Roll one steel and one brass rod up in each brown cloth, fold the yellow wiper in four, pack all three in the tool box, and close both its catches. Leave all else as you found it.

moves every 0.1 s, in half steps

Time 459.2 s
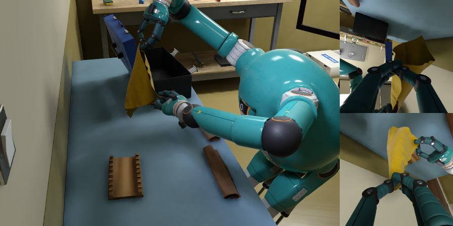C531 R478602537462582458583510445000t500498644i512499646m488503648e510593624 L491647524455522586415520451000t500503645i512505644m488494648e564615418

R494502509506478501500 L505488485483502502500
R494502509508478502500 L505488485483502502500
R494504509508478500500 L503486486484502500500
R494504509506480499500 L503488488484504500500
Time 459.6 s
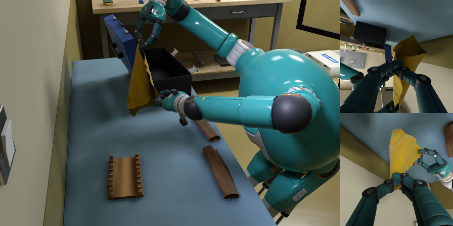C531 R477603539469585457591513460000t500498644i512499646m488502648e509595625 L492645521456532584414513450000t500503645i512505644m488494648e568602422

R494504509506478501500 L501488488483504502500
R494504509508478502500 L501486488483502502500
R494506509508478502500 L503486488484502500500
R494506509506480501500 L503486488485504501500t500481489e514474511
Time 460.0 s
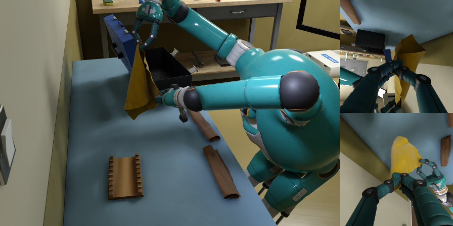C531 R476604541475586456596516475000t500498644i512499646m488502648e508597624 L492642518457541581413506451000t500503645i512505644m488494648e572591427

R494506509506480501500t500518489 L499486487485504503500e511496498
R494506509506478501500 L499488487483502502500e510502494
R494506509508478502500 L498488489484502500500e507502495
R494506509508478502500 L498486489484502500500e503504497
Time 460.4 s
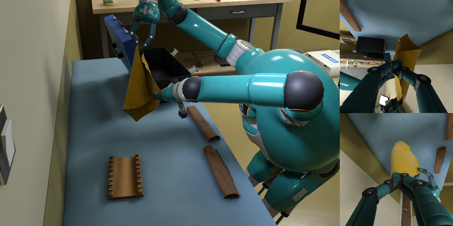C531 R475605543481588457598517492000t500498644i512499646m488502648e507598624 L492640515458549576412499453000t500503645i512505644m488494648e574590426

R494506509508478502500 L496488489483502502500e502500498
R494506509507480504500 L496488489483502502500e502496502
R494508507509482506500 L494486490483502502500e499496504
R496508507508482508500 L494486490483504502500e497494505
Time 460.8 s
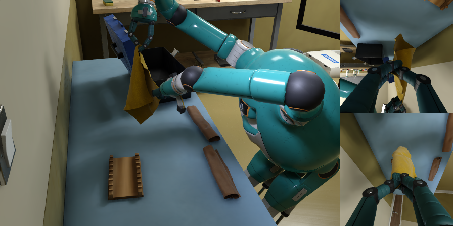C531 R473607545484590460598521507000t500500643i512499646m488502648e506599623 L491637513459558570411491455000t500503645i512505644m488494648e574590426

R496508507508482510500 L494488490485504501500e497494505
R494508509508482510500 L496488491485502501500e496494507
R494510509510480508500 L495486493483502502500e496494507
R496510509510480508500 L493484492483502502500e494492509
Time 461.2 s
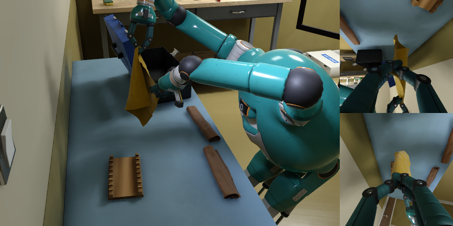C531 R472609547483592464594526523000t500499643i512499646m488503648e506600623 L490634511459565564410485458000t500503645i512505644m488494648e573589427

R496510509508482510500 L492486492483502502500e492490510
R496510509508482510500 L489486494483502502500e492490510
R494510509508480508500 L491488494483502502500
R494510509508480508500 L492486492485504501500
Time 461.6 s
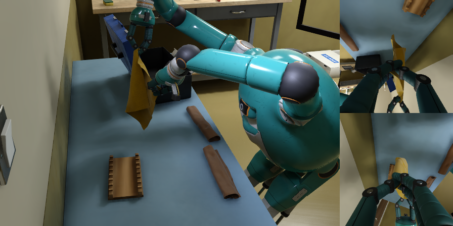C531 R471611549482593467588531537000t500499643i512499646m488502648e505601624 L488631509459572556410479462000t500503644i512505644m488494648e572587430

R496510507508482510500 L491486494485504501500
R496512509508482510500 L489486495483502502500
R494514509508482508500 L488486497483502502500
R494514509510482508500 L488486497485504503500
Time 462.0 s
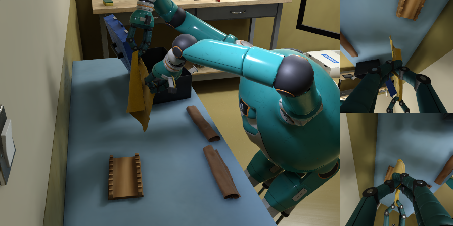C531 R470614551480593470579534551000t500500643i512499646m488502648e505602625 L486629508460578549409474467000t500503644i512505644m488494648e569584433

R496514507510480510500 L487486495485504503500
R496512509508480510500e504500511 L487486495483502502500e482496515
R494512509508482510500 L488486497483502502500e481498514
R496514509508482508500 L486488499484502500500e482494519
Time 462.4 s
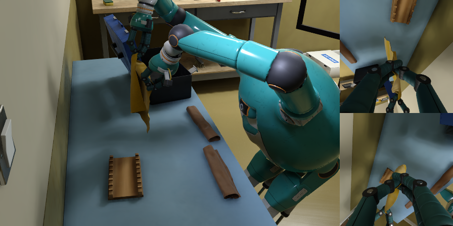C531 R469616552477593473568535564000t500500643i512499646m488502648e505602626 L483626507459582540409469472000t500503644i512505644m488494648e566583436

R496516509508482508500 L485486501485502501500e481492522
R494516509508480510500 L483486502485502503500e481492522
R496514509508480510500 L483486502483502502500t500481489e481492522
R496516509508482508500 L485488503483504502500e481494522
